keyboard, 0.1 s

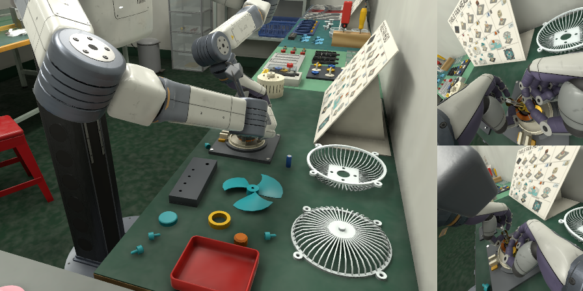R 63 390 822, -40 62 67, 85 -1 52, 0, tips 20 38 105, 20 50 106, 6 44 71, -10 41 63, -22 39 57. L 86 399 872, 0 100 0, -92 0 -39, 11, tips 17 -28 106, 18 -66 108, 6 -44 74, -10 -40 66, -22 -39 59. Base. Camera 459, 0 48 88, 100 0 0

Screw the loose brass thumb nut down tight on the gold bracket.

L> x1
